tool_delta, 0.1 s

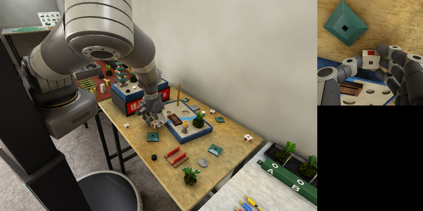R -16 546 649, 8 99 14, -72 -3 70, 32, tips 0 -27 176, 30 22 178, 0 28 178, -30 23 177. Base. Camera 581, 0 56 83, 100 0 0

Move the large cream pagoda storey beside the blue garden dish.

R501500507500500500485t500504499i500500500m500493499r500500500 B500500500
